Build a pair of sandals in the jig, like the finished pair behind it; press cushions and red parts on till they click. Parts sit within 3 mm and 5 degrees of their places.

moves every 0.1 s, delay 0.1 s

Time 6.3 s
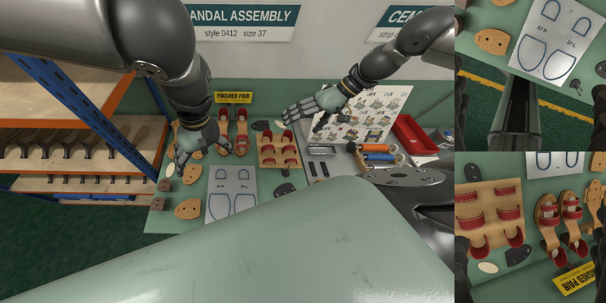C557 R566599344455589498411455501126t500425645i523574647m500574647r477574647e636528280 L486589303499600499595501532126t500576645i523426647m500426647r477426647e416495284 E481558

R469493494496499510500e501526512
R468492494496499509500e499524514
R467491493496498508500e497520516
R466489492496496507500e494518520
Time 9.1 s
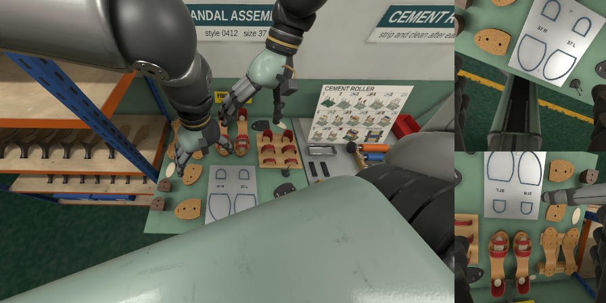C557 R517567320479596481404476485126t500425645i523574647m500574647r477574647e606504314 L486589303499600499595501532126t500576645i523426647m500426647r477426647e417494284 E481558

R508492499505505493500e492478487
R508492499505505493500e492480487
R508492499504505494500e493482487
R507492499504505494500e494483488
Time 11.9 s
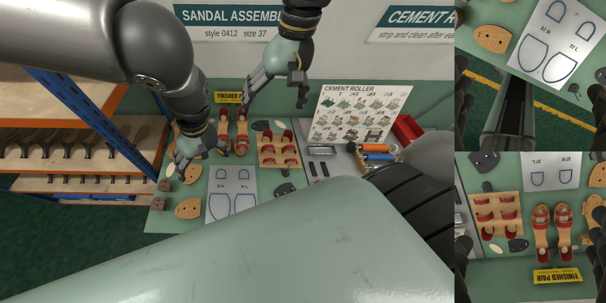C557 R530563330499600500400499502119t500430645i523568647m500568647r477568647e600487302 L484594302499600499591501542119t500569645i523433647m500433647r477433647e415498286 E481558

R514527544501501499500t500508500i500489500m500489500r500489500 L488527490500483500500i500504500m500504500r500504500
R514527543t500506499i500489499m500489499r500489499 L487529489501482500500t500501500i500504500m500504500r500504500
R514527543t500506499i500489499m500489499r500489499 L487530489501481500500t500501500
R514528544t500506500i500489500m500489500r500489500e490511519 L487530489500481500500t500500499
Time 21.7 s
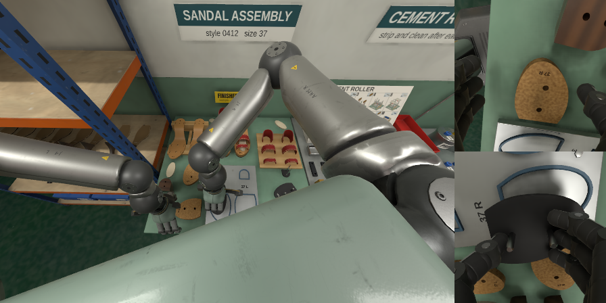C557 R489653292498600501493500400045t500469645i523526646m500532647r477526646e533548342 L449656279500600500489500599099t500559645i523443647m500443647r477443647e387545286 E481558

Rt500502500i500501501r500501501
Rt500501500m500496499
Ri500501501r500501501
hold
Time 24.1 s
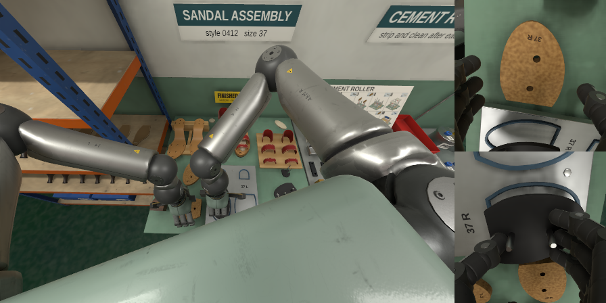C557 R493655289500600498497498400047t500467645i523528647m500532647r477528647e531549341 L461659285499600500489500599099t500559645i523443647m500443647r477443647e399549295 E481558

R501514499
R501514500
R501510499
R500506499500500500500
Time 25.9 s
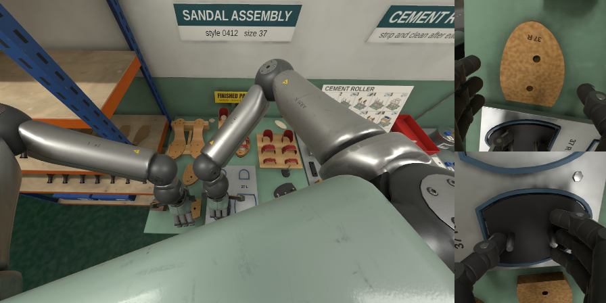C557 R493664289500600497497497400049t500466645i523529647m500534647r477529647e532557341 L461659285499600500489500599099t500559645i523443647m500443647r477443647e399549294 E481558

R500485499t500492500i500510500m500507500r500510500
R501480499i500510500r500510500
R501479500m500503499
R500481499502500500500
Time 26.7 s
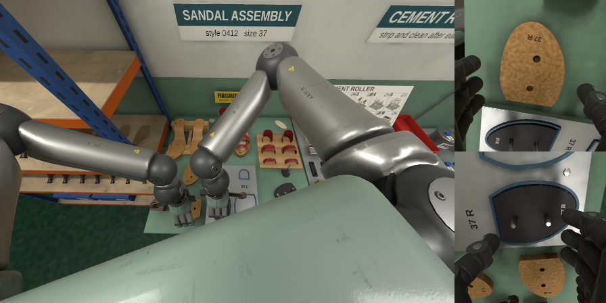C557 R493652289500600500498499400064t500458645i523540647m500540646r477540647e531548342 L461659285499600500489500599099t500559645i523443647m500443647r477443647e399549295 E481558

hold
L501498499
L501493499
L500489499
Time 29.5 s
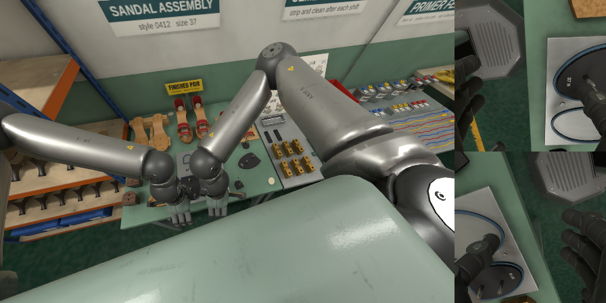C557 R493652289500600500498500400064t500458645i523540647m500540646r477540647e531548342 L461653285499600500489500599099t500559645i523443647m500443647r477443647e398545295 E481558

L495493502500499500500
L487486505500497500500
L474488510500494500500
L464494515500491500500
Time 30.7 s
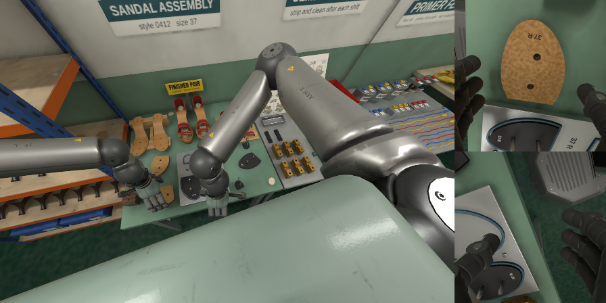C557 R493652289500600500498500400064t500458645i523540647m500540646r477540647e531548341 L429659299500600499464501593099t500559645i523443647m500443647r477443647e376544274 E481558

hold
L502499499
hold
hold
L504505502500501500500
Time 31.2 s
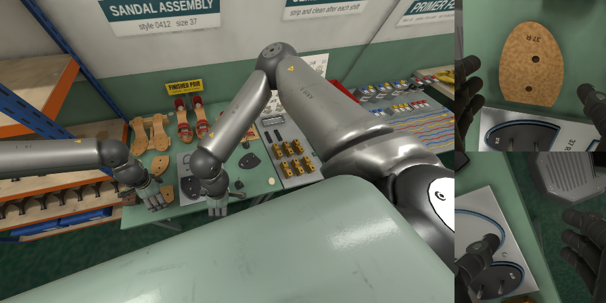C557 R493652289500600500498500400064t500458645i523540647m500540646r477540647e531548341 L429659299500600500464500593099t500559645i523443647m500443647r477443647e375544273 E481558

L507511504500502500500
L506516503
L502517501e502517502
L500516499e499518498
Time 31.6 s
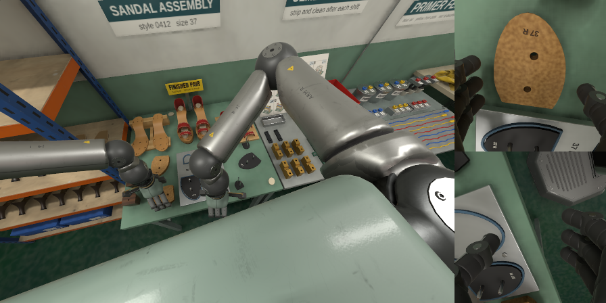C557 R493652289500600500498500400064t500458645i523540647m500540646r477540647e531548341 L431663301500600499466500594099t500559645i523443647m500443647r477443647e377547275 E481558

L500511498e498514497
L501506499e498508498
L501502499
hold
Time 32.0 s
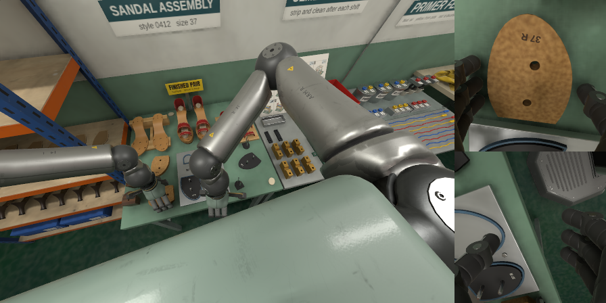C557 R493652289500600500498500400064t500458645i523540647m500540646r477540647e531548341 L431669301500600500465500594099t500559645i523443647m500443647r477443647e377553275 E481558

hold
R504495504500502500500 Lt500496501i500503500m500503500r500503500
R507491508500504500500 L501500499t500492501i500506500m500506500r500506500
R511490512500506500500 Lt500489500i500509500m500509500r500509500
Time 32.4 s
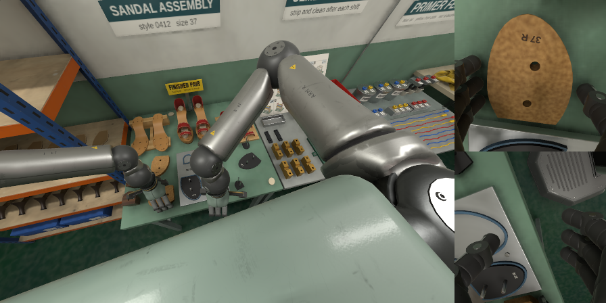C557 R494651290500600500496500400064t500458645i523540647m500540646r477540647e532547342 L431669301500600500465500594097t500558645i523444647m500444647r477444647e377554275 E481558

R513491516500507500500 Lt500492500i500504500m500504500r500504500
R515492521500509500500 L501499500500500500500t500499500i500501500m500501500r500501500
R518494523500511500500 Lt500495500i500502500m500503500r500503500
R519496525500511500500 Lt500489500i500506500m500507500r500507500
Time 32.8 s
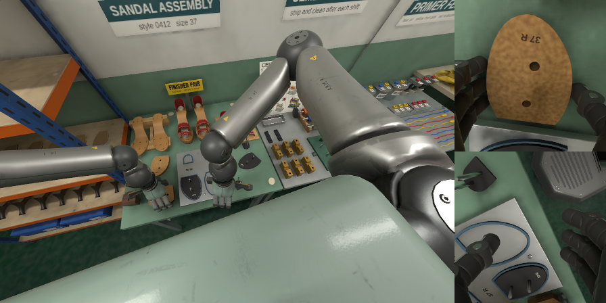C557 R499647298500600500484500401064t500458645i523540647m500540646r477540647e543543344 L431669300500600499466501594085t500551645i523449647m500449647r477448647e376554275 E481558

R520497526500512500500 Lt500488500i500507500r500508500
R520498526500512500500 Lt500488500i500507500m500509500r500507500
R519499526500511500500 Lt500488499i500507500m500510500
R519499526500511500500e534495496 L501498499m500510500r500506500
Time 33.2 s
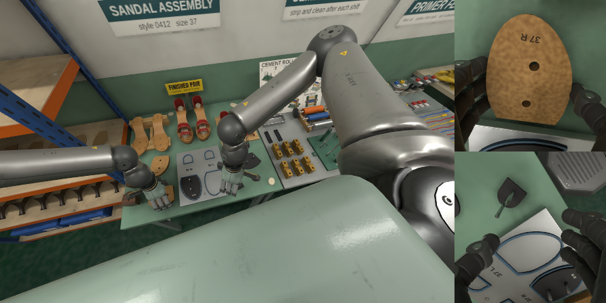C557 R507647309500600499467499406064t500458645i523540647m500540646r477540647e560541344 L431669300500600499466501594081t500549645i523452647m500450647r477452647e376554274 E481558

R519500525501512500500e529496495 L501495499500499500500t500487499i500507500m500510500
R519501525501512500500e528498494 L504487501500495500500r500506500
R519502525500511500500 L508480503500488500500
R519503525500511500500 L516476506500478500500
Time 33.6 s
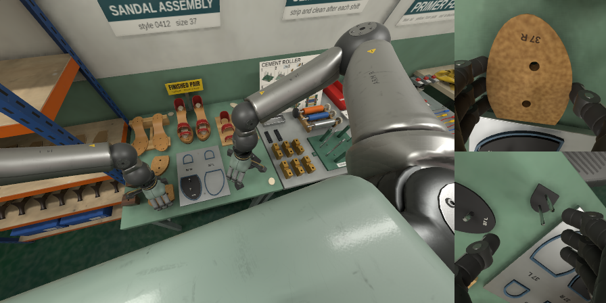C557 R515647321500600500451500413064t500458645i523540647m500540646r477540647e574539342 L432665301500600499460501592080t500548645i523452647m500450647r477453647e376552274 E481558

R519504525500512500500 L521476508500470500500
R519505526500512499500 L524479509500466500500
R519507525500511499500 L524481509500464500500e514494516
R518509523500511500500 L524483508500463500500
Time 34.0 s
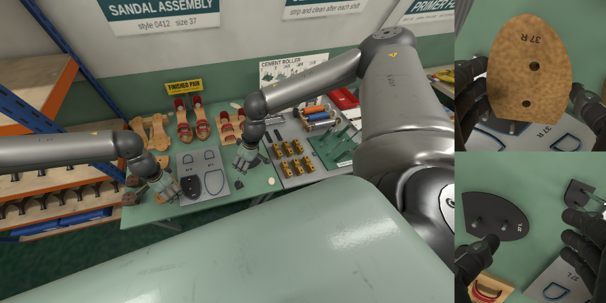C557 R523649332500600499436499423064t500458645i523540647m500540646r477540647e585540339 L440656304501600499424501565080t500548645i523452647m500450647r477453647e379550278 E481558

R517511521501510500500 L524484509500464500500
R514512518501508500500 L524486509500464500500
R511513515500507500500 L524488509500464500500e520493518
R507513510500505500500 L523491508500464500500e521488518
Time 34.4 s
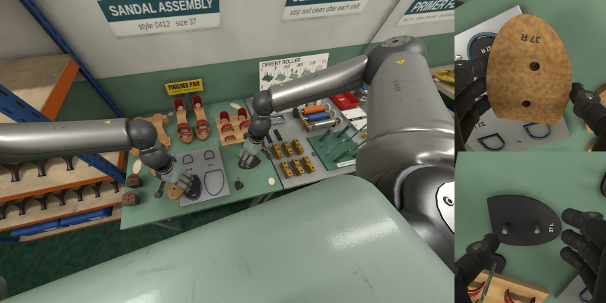C557 R529654341500600499426499432064t500458645i523540647m500540646r477540647e592543336 L451650309500600500401500517080t500548645i523452647m500450647r477453647e386549285 E481558

R504511506501503500500 L521494508500467500500e519494515
R502506502 L516500506500474500500
R500502499 L512505504500481499500
L506504501500490499500
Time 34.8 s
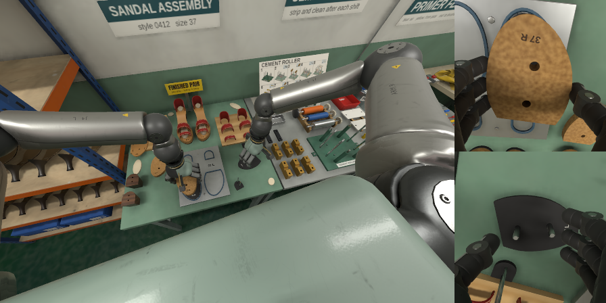C557 R531659344500600499424499435064t500458645i523540647m500540646r477540647e592546336 L459649312500600499404500473080t500548645i523452647m500450647r477453647e394547291 E481558

hold
L499500498
hold
hold
hold
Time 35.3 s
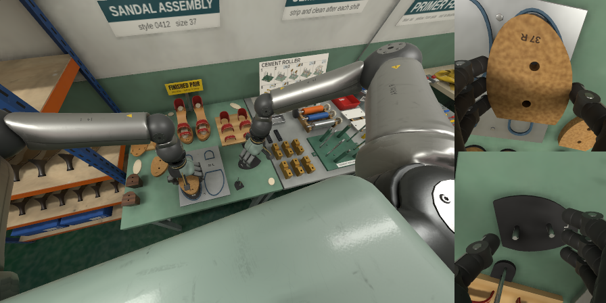C557 R531659344500600500424499435064t500458645i523540647m500540646r477540647e592546336 L460650312501600499405501468080t500548645i523452647m500450647r477453647e395549292 E481558

R499498499 L498499498
R498498498
hold
hold
hold
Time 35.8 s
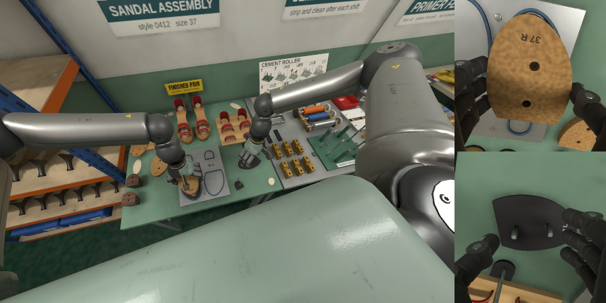C557 R531659344500600500424499435064t500458645i523540647m500540646r477540647e592546336 L460650312501600499405501468080t500548645i523452647m500450647r477453647e395549292 E481558

L499506499500499501500
L498513499
L498516498
L498514499501500500500
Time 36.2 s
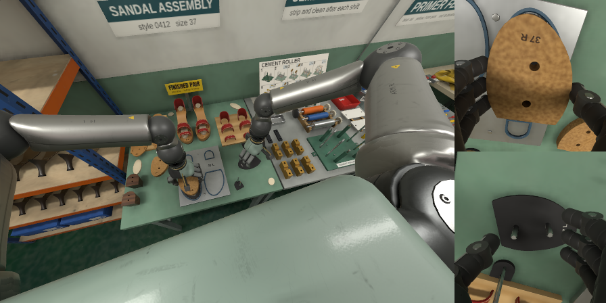C557 R531659344500600500424499435064t500458645i523540647m500540646r477540647e592546336 L459653312500600499405500467080t500548645i523452647m500450647r477453647e396551292 E481558

L499510499
L499506499
L500504499
L500505498
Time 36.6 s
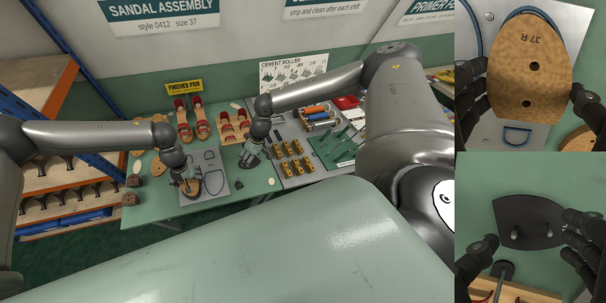C557 R531659344500600500424499435064t500458645i523540647m500540646r477540647e592546336 L459657312500600500405500467080t500548645i523452647m500450647r477453647e396554292 E481558

L500506498
L499505499
L499503499
hold
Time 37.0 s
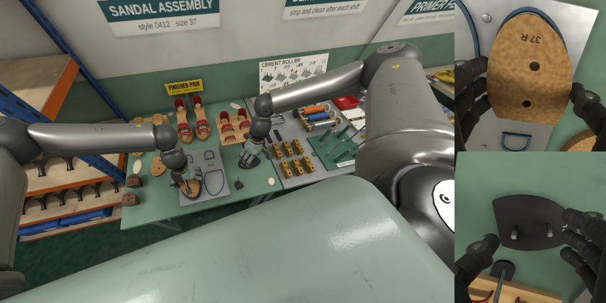C557 R531659344500600500424499435064t500458645i523540647m500540646r477540647e592546336 L459660312500600500405500467080t500548645i523452647m500450647r477453647e396556292 E481558

hold
hold
R497504501500501500500 L500505499
R494509503 L500511499
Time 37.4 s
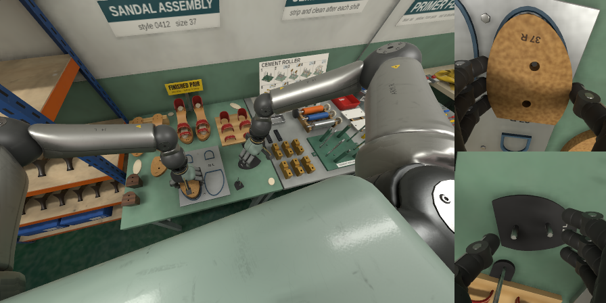C557 R531659344500600500424499436064t500458645i523540647m500540646r477540647e592546336 L459660312500600500405500467080t500548645i523452647m500450647r477453647e396556292 E481558

R495513503 L499511499
R498514500 L499507499
R500512499
R501509498 L500500498
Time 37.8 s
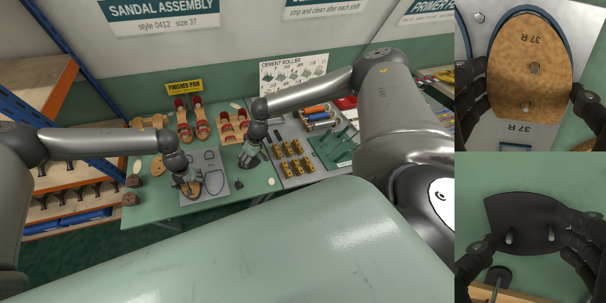C557 R529665345500600499423499436064t500458645i523540647m500540646r477540647e589549337 L459665312500600500405500467080t500548645i523452647m500450647r477453647e397559292 E481558

R501505499
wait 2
R499499498
Rt500502500i500498500m500498500r500498500 Lt500490500i500505500m500508500r500504500
Rt500505500i500495500m500495500r500495500 L500499499t500497500i500502500m500503500r500501500
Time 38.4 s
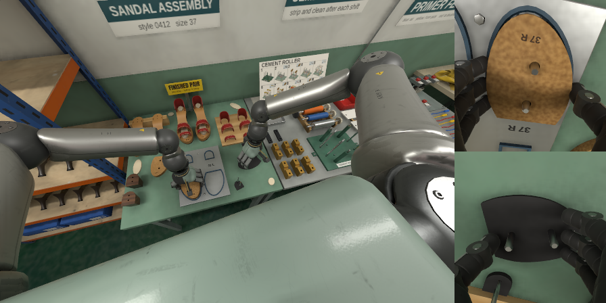C557 R529667345499600499423499436064t500458645i523540647m500540646r477540647e589551338 L459665312500600500405500467080t500548645i523452647m500450647r477453647e397559292 E481558

R500500499t500509500i500491500m500491500r500491500 L500498499t500501500i500499500m500499500r500499500
Rt500505500i500495500m500495500r500495500
Rt500505500i500495500m500495500r500495500 Li500499500m500499500r500499500
Rt500501500i500499500m500499500r500499500 Lt500501500i500499500m500499500r500499500
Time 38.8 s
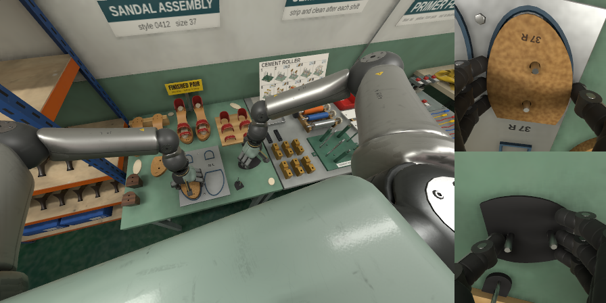C557 R529667345499600499423499436051t500464645i523533647m500534647r477533647e589551337 L459664312500600500405500467084t500550645i523451647m500449646r477452647e397559292 E481558

Rt500505499i500497500m500497500r500497500 L499498499t500503500i500496500m500497500r500497500
Rt500508498i500496499m500496499r500496499 L499492499t500508500i500493500m500493500r500493500e502493502
Rt500509498m500495499r500495499 L499486500m500494500
Ri500497499 L494483503500501500500t500505500m500497500
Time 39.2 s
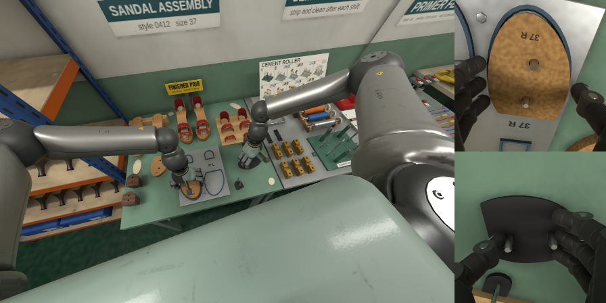C557 R529667345499600499423499436048t500467645i523530646m500533647r477530646e589551337 L459662312500600500405500467092t500554645i523447647m500445647r477447647e397557292 E481558

Rt500508499i500497500m500492499r500497500 L486483507500503500500m500501500
R499498499i500497500m500491499r500497500 L480486511500505500500m500501500
R498495498i500497500 L475488516500506500500
R494487495500497500500 L471492518500506500500
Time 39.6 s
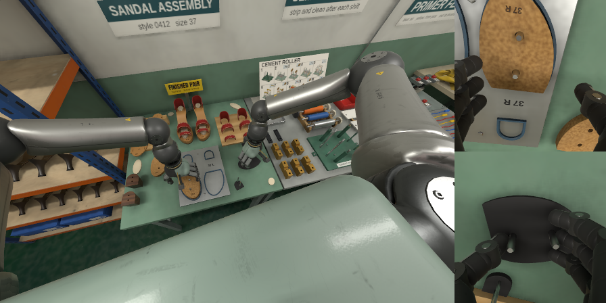C557 R529666345499600499423499436046t500469645i523527646m500534647r477526646e589551338 L453656316500600500404500473096t500557645i523444647m500444647r477445647e393551290 E481558

R487481491500491500500t500504499m500492499 L469494519500507500500
R475478484500482500500t500503499i500501500m500493499r500501500 L468497519500508500500
R464479476500475500500t500502499m500494499 L467499520500508500500e493493495
R458483472500470499500t500501500i500502500r500502500 L467501520500507500500e495494497
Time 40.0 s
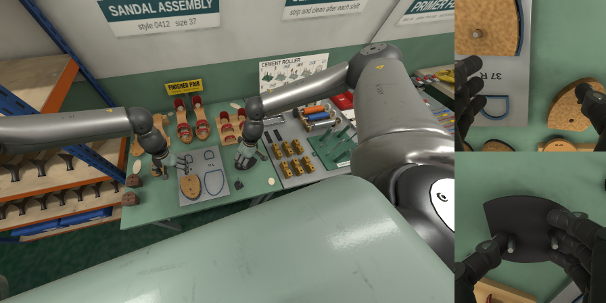C557 R522659340499600499437499423046t500469645i523526646m500533647r477526646e586548339 L440654325500600499401500483096t500557645i523444647m500444647r477445647e387548286 E481558

R455486471500468500500m500495499 L467502520501507500500e495495497
R455489470500468500500 L469504518501507501500e497500499
R455491470500468500500m500494499 L471505518501507501500e499502501
R457496470500468500500t500504499i500499500 L474508515500506500500
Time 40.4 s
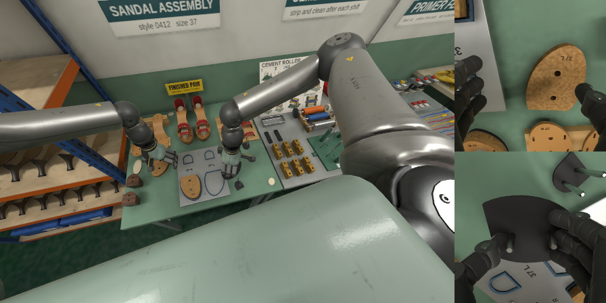C557 R503654328500600499480500402046t500468645i523528646m500532646r477527646e567544344 L426656335500600500400500494096t500557645i523444647m500444647r477445647e386546285 E481558

R459500472500470501500t500505499m500494499r500499500 L478508514500505500500
R470506479500478501500 L484510510500504500500
R481510486500486500500 L490510506500503501500
R492508492499493500500m500495499 L496506503
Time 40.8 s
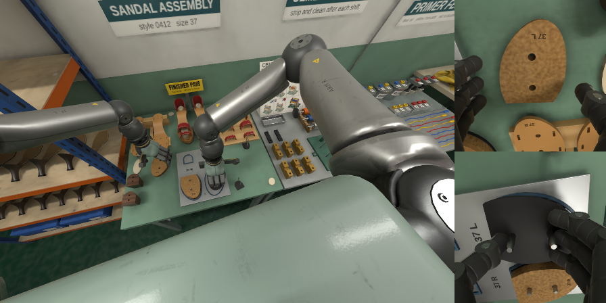C557 R488655317500600500518500402046t500469645i523527646m500532646r477527646e547545344 L418660341500600499400500501096t500557645i523444647m500444647r477445647e387548285 E481558

R498502497t500503499
R501499500500500501500t500502500i500501501m500496500r500501501
Ri500501500r500501500
R501499499
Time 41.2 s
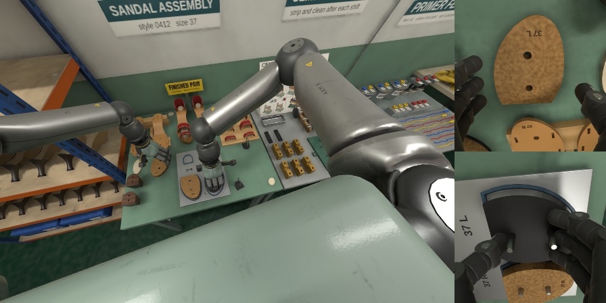C557 R486657316500600499522499403046t500468645i523527646m500532647r477527646e543547344 L417661341499600500400499502096t500557645i523444647m500444647r477445647e387549286 E481558

Rt500502500
R502500499i500501500r500501500 L501499499
L502499499
hold
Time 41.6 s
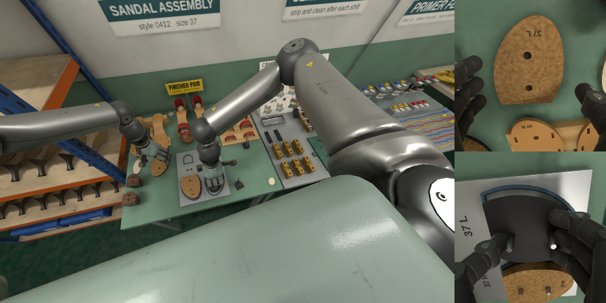C557 R486657316500600499522499402046t500468645i523528646m500532647r477528646e543547344 L417661341499600500400499502096t500557645i523444647m500444647r477445647e387549286 E481558

Rm500495499
Rt500503499
Rt500504499i500499500r500499500
R500501500 L501504499t500502500i500498500m500498500r500497500
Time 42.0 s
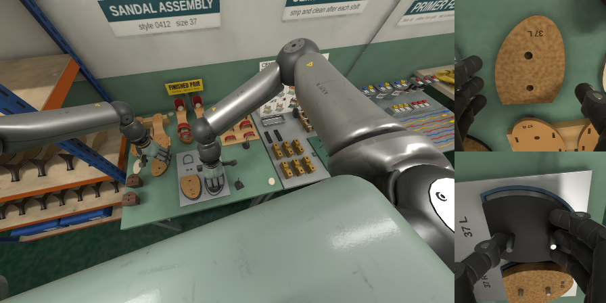C557 R486657316500600499522499402046t500468645i523528646m500532647r477528646e543547344 L417661341499600500400499502096t500557645i523444647m500444647r477445647e387549286 E481558

R500506501 L501512500500499499500
R500509501500500501500 L501517500i500498500r500498500
R500510501t500503500m500496499 L500516499
R501508500 L501511499
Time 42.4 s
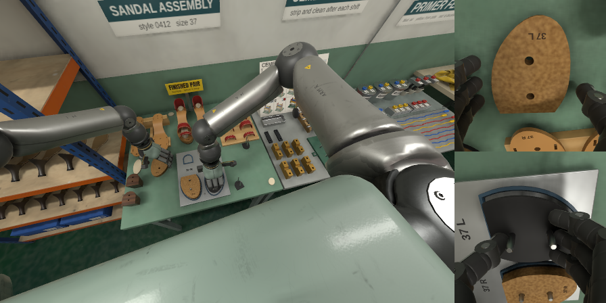C557 R486660317499600499522499402046t500468645i523527646m500532647r477527646e543549344 L417667341500600499400500501099t500559645i523443647m500442647r477442647e388552286 E481558

R501506499t500502500i500501500r500501500
R501504499
R501503499
R500503499
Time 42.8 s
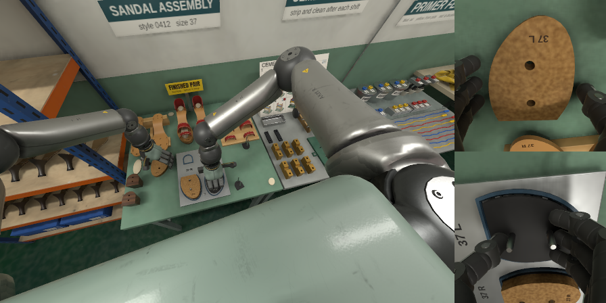C557 R486663317499600499522499402046t500468645i523528646m500532647r477528646e543551344 L417669341500600500400500501099t500559645i523442647m500442647r477442647e389554287 E481558

R500503499
R501502499e499500500
Re499499500
hold
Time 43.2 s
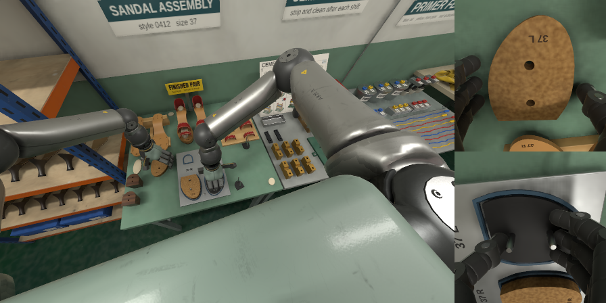C557 R486664317499600499522499402046t500468645i523528646m500532647r477528646e543552343 L417669341500600500400500501099t500559645i523442647m500442647r477442647e389554287 E481558

R501499499499500500500
hold
hold
Rt500501500m500498500 L501500499t500496500i500503500m500503500r500503500
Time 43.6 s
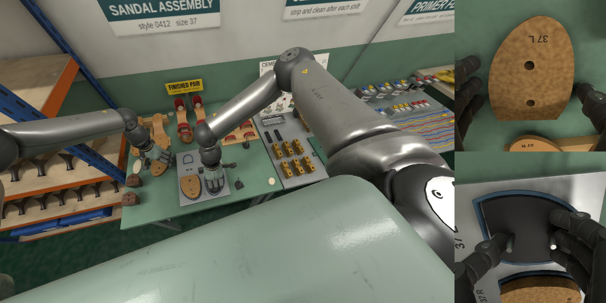C557 R486664317499600498522498402046t500468645i523528646m500532647r477528646e543551344 L417668341500600500400500501099t500559645i523442647m500442647r477442647e389554286 E481558

Rt500499500m500499500 Lt500492500i500506500m500507500r500507500
Ri500501500m500501500r500501500 L500500499t500489500i500509500m500510500r500510500
Rt500499500 Lt500493500i500504500m500504500r500504500
Rt500499500i500502500m500501500r500502500 Lt500499500i500501500
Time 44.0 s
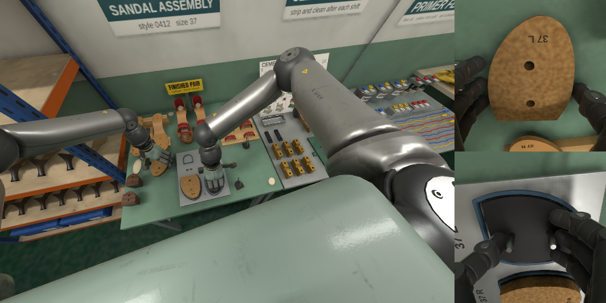C557 R486664317499600498522498402048t500467645i523528646m500533647r477528646e543551344 L417669341500600500400500501085t500552645i523449647m500449647r477450647e389554287 E481558

R500497499t500498500i500502500m500502500r500502500 Lt500496500i500502500m500502500r500502500
R500488499t500495500i500506500m500505500r500506500 Lt500489500i500506500m500507500r500506500
R501479500500501500500t500492500i500510500m500508500r500510500 Lt500487499i500507500m500508500r500507500
R504476504500508500500 Lt500488499i500507500m500509500r500508500
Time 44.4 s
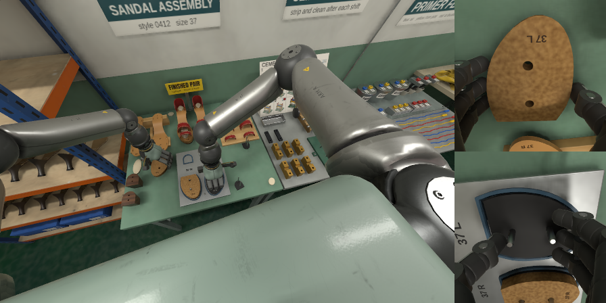C557 R486660317499600498522498402054t500464645i523532646m500536647r477532646e543550344 L417669341500600500400500501081t500549645i523452647m500450646r477451647e389554286 E481558

R508478508500516500500m500503500 Lt500488499i500506500m500510500r500509500
R513482514500525500500e520489502 L501498499e502501502
R515486518500531500500 L502495499e502495501
R517490519500535499500 L505490498500499500500
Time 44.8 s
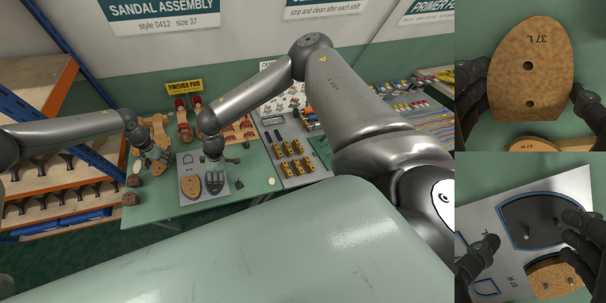C557 R490652322498600499493498400064t500459645i523539646m500541647r477539646e550545344 L417669341500600500400500501080t500549645i523453647m500450646r477452647e389554287 E481558

R517492518500535499500 L510486496
R517493519500535499500 L516484494500499500500
R517493519500535500500 L523483492
R517494519500535500500e521499498 L528484491500499500500e504497503
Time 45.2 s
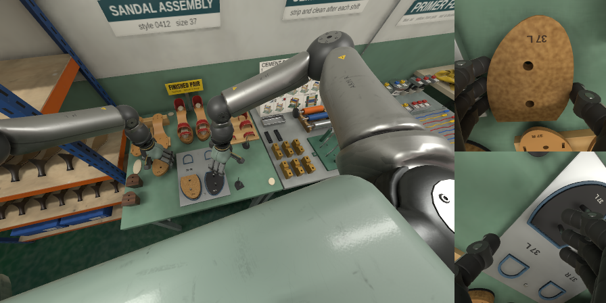C557 R497649330499600499444498417064t500459645i523539646m500541647r477539646e560544344 L422663340500600500400500500080t500549645i523453647m500450646r477452647e388551286 E481558

R517495519500535499500 L533485490500498500500e508495507
R516495518500534499500 L534487489500498500500
R516495519500535500500 L536487488500498500500
R517495519500535500500 L536488488500498500500
